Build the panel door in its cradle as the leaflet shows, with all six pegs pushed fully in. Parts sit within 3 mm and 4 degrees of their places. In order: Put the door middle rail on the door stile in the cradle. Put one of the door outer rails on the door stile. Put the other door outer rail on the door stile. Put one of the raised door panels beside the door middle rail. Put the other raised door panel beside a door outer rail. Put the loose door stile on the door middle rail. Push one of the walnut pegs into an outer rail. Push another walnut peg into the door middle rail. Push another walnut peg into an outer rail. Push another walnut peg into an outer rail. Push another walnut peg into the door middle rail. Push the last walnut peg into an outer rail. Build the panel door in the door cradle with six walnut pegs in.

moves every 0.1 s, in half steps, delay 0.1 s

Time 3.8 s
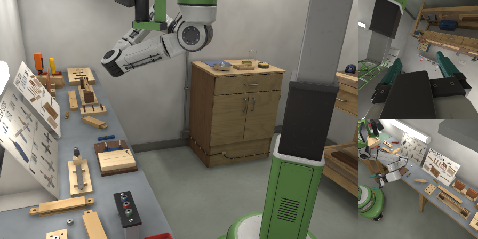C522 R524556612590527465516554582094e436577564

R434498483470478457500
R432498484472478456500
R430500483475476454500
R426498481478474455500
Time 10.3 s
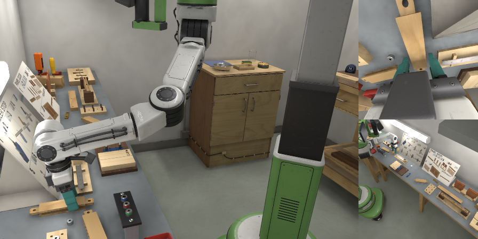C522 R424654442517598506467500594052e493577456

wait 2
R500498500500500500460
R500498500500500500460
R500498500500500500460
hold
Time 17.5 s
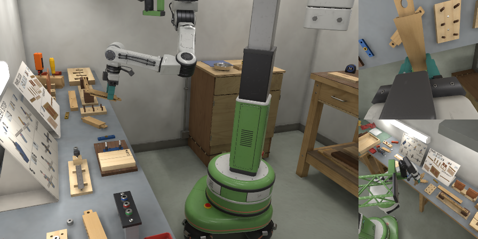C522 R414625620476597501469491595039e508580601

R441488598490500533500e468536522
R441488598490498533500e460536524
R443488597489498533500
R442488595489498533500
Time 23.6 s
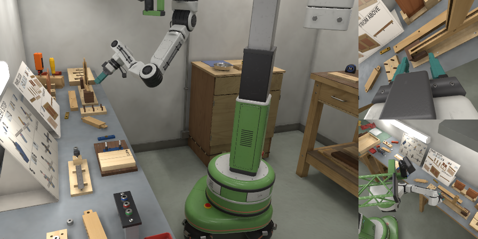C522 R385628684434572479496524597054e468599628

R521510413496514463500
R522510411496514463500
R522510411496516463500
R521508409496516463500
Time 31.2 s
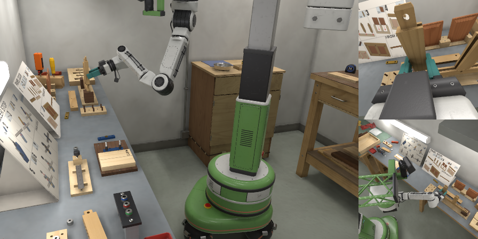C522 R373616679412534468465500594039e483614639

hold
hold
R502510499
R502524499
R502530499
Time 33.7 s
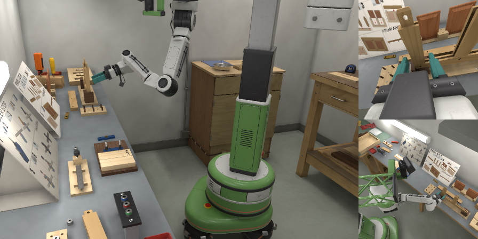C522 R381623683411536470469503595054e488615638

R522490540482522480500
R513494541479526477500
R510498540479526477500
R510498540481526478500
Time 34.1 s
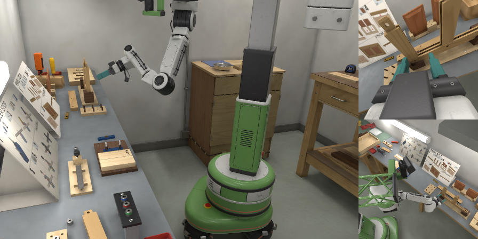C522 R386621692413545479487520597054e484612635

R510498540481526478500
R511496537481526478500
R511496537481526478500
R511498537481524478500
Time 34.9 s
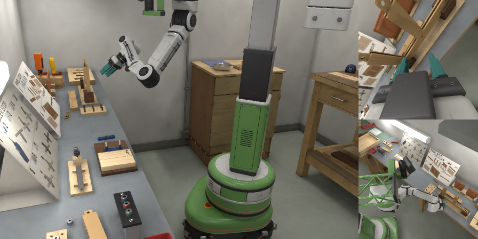C522 R391620709428569494535544583054e461601636

R513498536481526478500
R511496533482524480500
R512496530483522482500
R508498523486516487500
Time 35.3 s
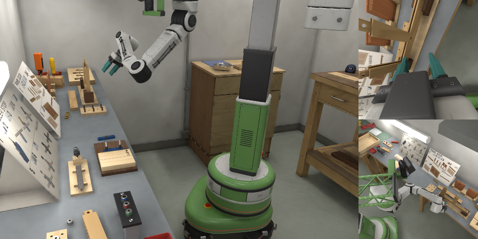C522 R393620715436577496553548570054e453597639

R507498517491510491500
R502498508497506495500
R501500502499502498500
R500500500
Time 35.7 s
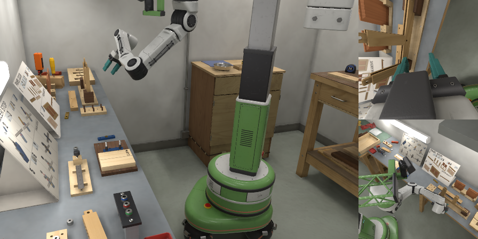C522 R394619718441581496561548563054e448594642

R501500502500500500500
hold
hold
B499503502
B497507505
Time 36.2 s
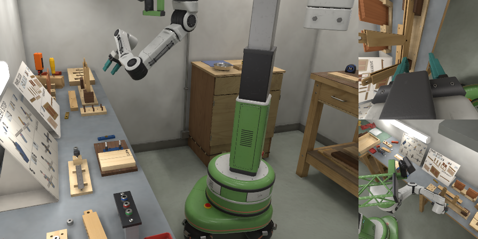C522 R394620718441581496561548563054e448595641

B496511508
B494514511
B492517513
B491521515
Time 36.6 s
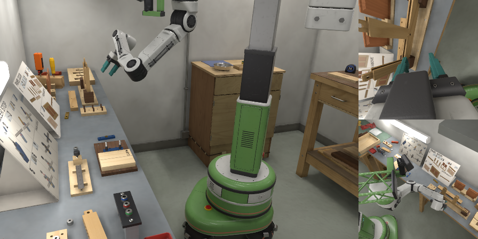C522 R392620707441581494559548565054e449595630

B490524518
B489528520
B487531522
B485533525
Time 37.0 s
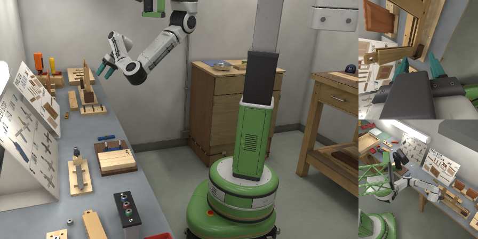C522 R390620683441581491555548568054e451595609

B484536527
B484538528
B483540529
B481542531
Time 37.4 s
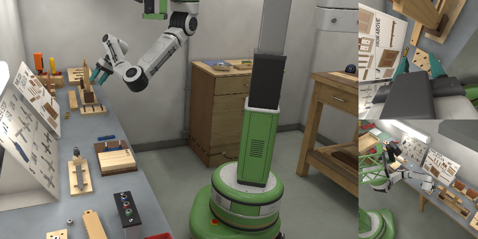C522 R389620654442581487550548572054e454595587

B481544533
B480546534
B480546534
B479547534
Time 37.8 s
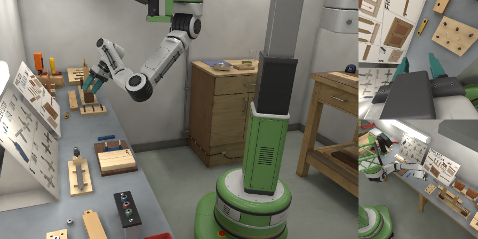C522 R392620608444581480542548577054e465595545

B479548535
B479548536
B479548536
B479548535
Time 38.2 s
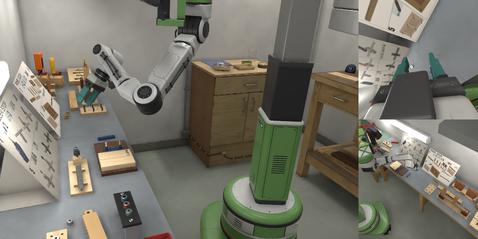C522 R399620564447581474533548581054e479595509

B479547534
B480546534
B480545534
B481544532
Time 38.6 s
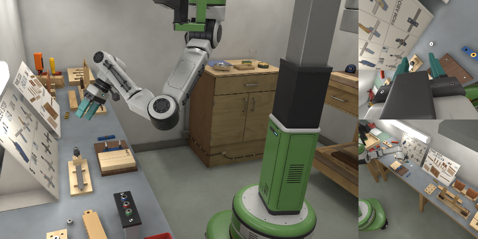C522 R411620522450581469524548584054e496595476

B482542531
B482540530
B483538528
B485536526
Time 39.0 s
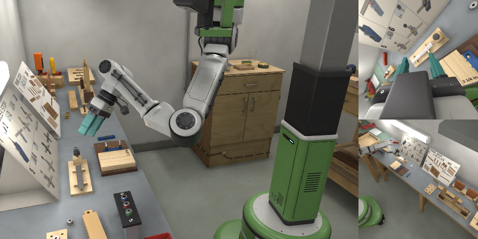C522 R425619486453581464516548586054e514595450

B486533524
B487530522
B488527520
B490524518
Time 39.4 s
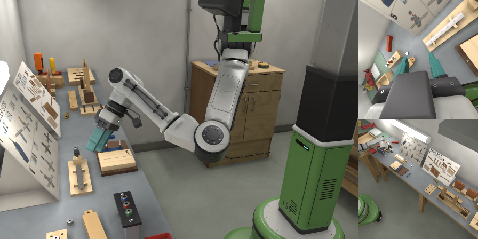C522 R437619463455581461510548587054e526595434

B491521516
B492518513
B494514510
B496510507
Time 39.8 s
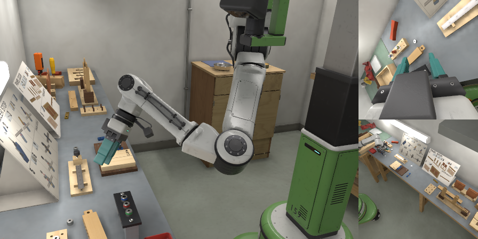C522 R448619444457581459506548588054e539595420

B498507505
hold
hold
hold
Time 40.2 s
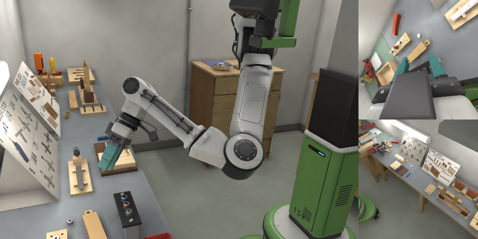C522 R450620439458581458505548588054e540595417

hold
hold
hold
R498504492499504494500
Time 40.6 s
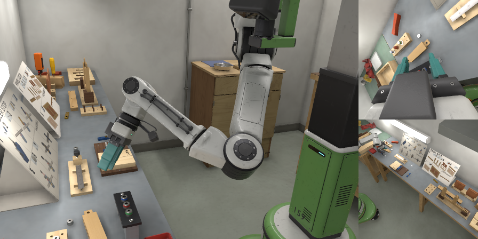C522 R450620440458581458505548588054e540595417

R496508484498508488500
R495514473498514480500
R493518465498518476500
R492520461498522471500
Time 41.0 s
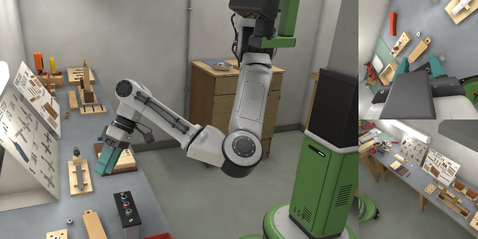C522 R449622434465585460519548586054e539590415

R492520461497522470500
R493520463497524470500
R494520464499524469500
R497520465500524470500
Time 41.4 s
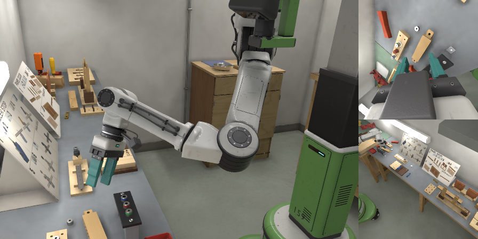C522 R447627426479591464544542579054e534584411

R498520467500524470500
R501518468500524470500
R501518472503524471500
R504518473503526471500
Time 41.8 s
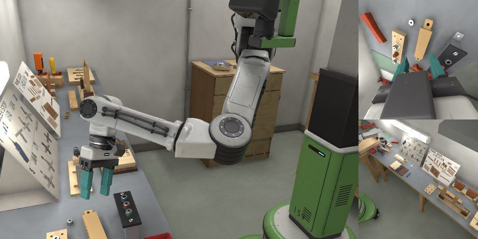C522 R447631420493594467565530570054e529578410

R504518473503526471500
R505518475503526471500
R506516477504524473500
R506520478505524475500
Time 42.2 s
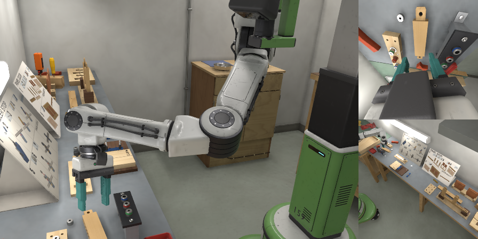C522 R448635414506595469582513556054e524574410

R507526483506522477500
R505530488502514483500
R502530492501508490500
R501520497
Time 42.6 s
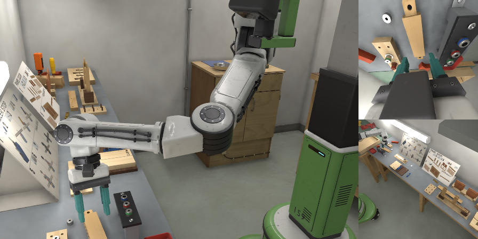C522 R449641411515594470589500546054e520574412

R502508499
hold
hold
hold
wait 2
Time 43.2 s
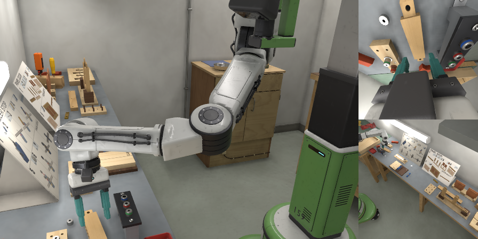C522 R449642411515594470589500546054e520574412

R501498497
hold
hold
hold
R503516501
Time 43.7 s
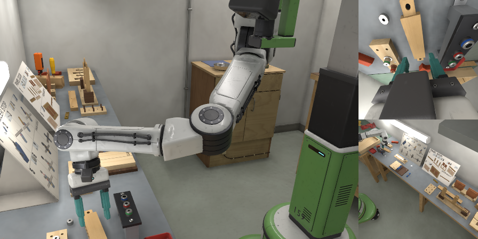C522 R449642411515594470589500546054e520574412

R503532501
R501546502e494514510
R500548500
R500540500
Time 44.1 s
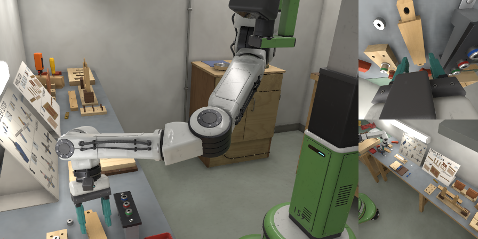C522 R449651411516594470589500546054e519577414

R501528502
R501514502
R500504500
hold
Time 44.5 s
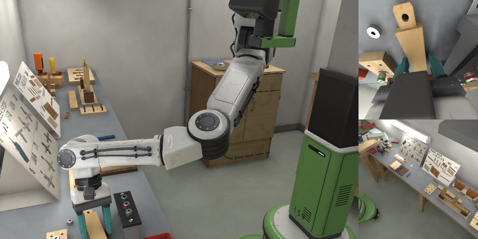C522 R449655411516594470589500546054e519579415

R500500500499502498460
R500500500499502498460
R500498500500500500460
hold
hold
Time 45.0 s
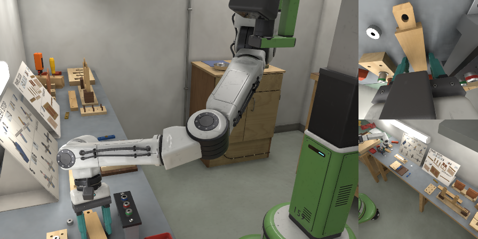C522 R449655411516594470589500546051e519579415

R500500500500500500460
R500500500500500500460
hold
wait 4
R498478501
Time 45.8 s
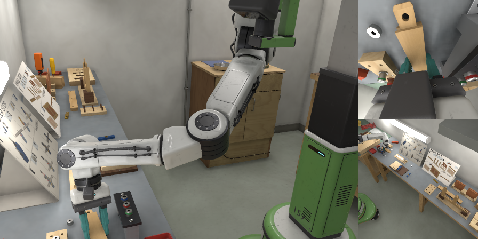C522 R449655411516594470589500546039e519579415

R497454504
R498426508501498502500
R494410519505496504500
R487406543511492512500
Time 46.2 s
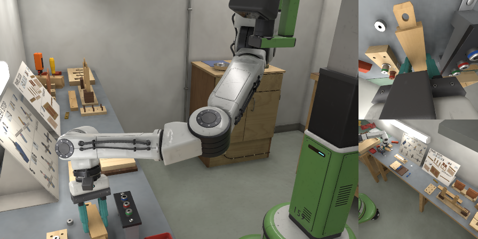C522 R448644412515594470589501546039e520574412

R483418570518488517500e506486490
R481434587523486522500
R478446594525484525500
R477458596526484527500
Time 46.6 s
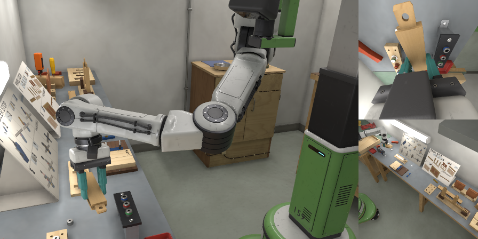C522 R445627427504599484584506554039e522574411

R478462594527484524500
R478464594527484524500
R477462596526484527500e503534519
R479462596526484527500e502532520
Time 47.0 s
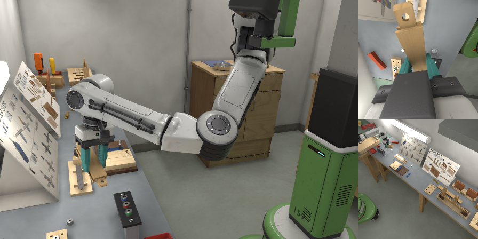C522 R441620445488599500576509564039e522580414

R479462591525484525500
R479464587524484523500
R481466578521486523500
R485474560517490518500
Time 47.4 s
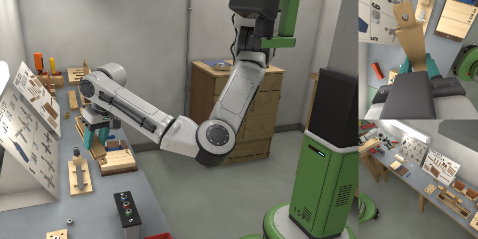C522 R436611466468593517565509575039e522589420

R491482541511494512500
R495490521506496506500
R499496507504498503500
hold
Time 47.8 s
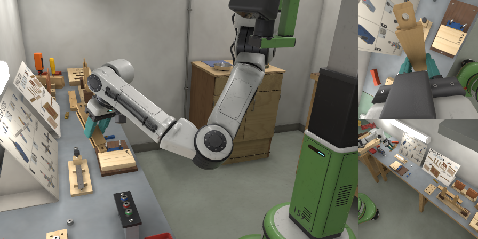C522 R434608474460589522561508579039e522591422

hold
R500498500
B500499500
B500496500
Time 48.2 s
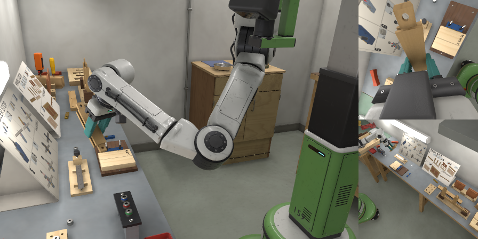C522 R434608474460589522561508579039e522591422

B501490500
B502484500
B503480501
B503475501
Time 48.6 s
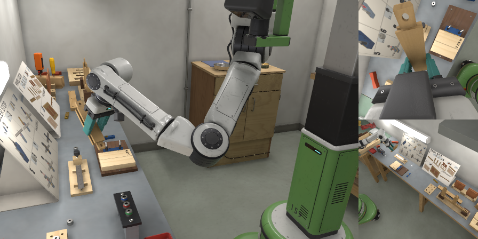C522 R431608480460589522561508579039e519591428

B503469500
B504464500
B505460501
B505456501
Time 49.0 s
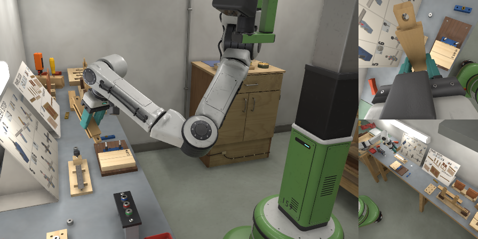C522 R425608493460589522561508579039e513591442

B505452500
B506448500
B507444500
B507440501
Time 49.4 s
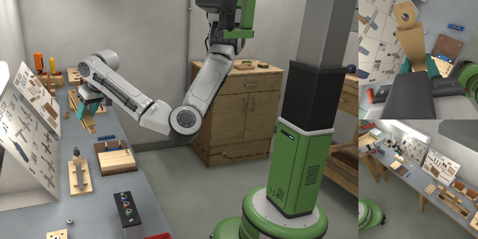C522 R415608514460589522561508579039e503591463

B507437501
B507435500
B508433500
B508431501
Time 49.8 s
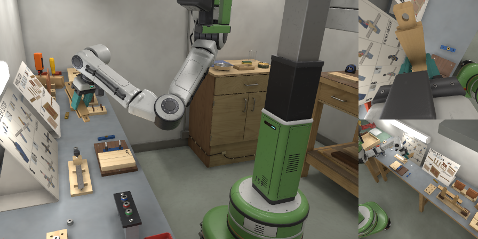C522 R402608540460589522560508579039e490591488

B508430501
B508428501
B509427501
B509428500
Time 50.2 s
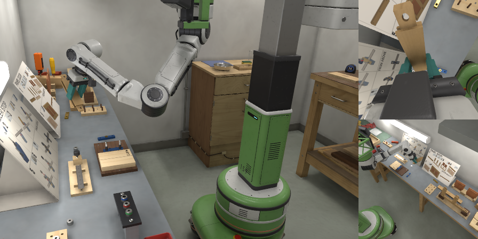C522 R388608568460589522560508579039e476591517

B508428500
B508428501
B508429501
B508430501
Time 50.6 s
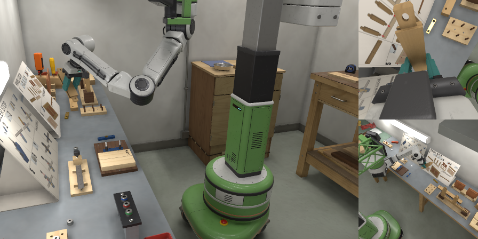C522 R376608593460589522560508580039e466591538

B508432501
B508434500
B507436500
B507439501
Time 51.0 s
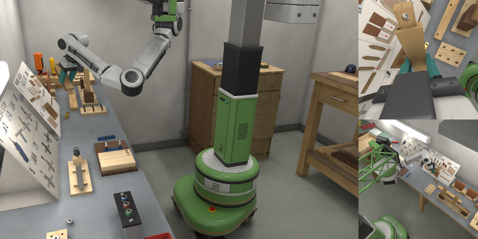C522 R361608623460589522560508580039e449591572

B507442501
B506446500
B506449500
B506453500
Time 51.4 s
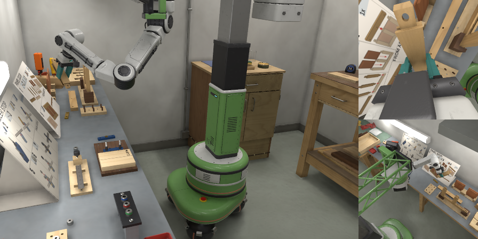C522 R350608644459589522560508580039e439591594

B505458500
B504462501
B504467501
B503472500
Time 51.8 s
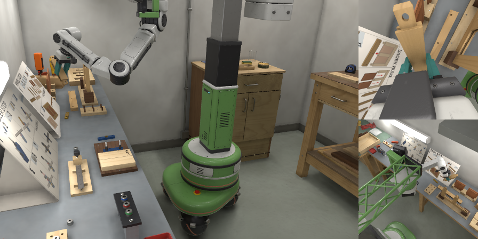C522 R343608658459589522560508580039e433591606

B502477500
B502482500
B502487500
B501492500
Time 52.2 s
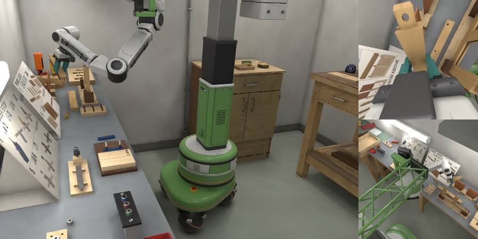C522 R339608667459589522560508580039e427591616

hold
hold
hold
hold
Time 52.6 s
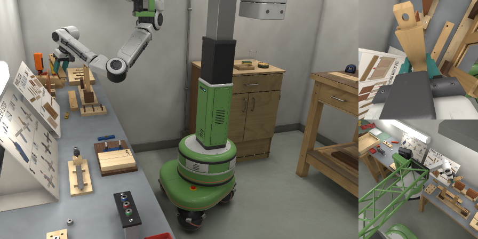C522 R338608668459589522560508580039e427591617

R498490517503498505500
R493478538506494511500
R488468561508488519500
R486462578511486524500
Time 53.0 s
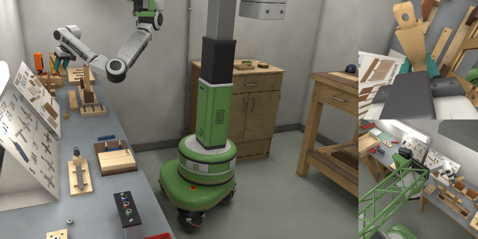C522 R338605673454586523557509582039e426592618

R487458589511484528500
R489458593511480528500
R491464593512478530500
R493470592511478528500e473526551
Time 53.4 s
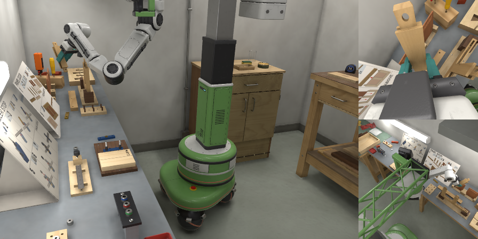C522 R335596694433571521541512590039e421599629

R497476590510478527500e471526556
R500482589510476527500e473528564
R506492587509474525500e478532573
R511500583508472523500e481532578
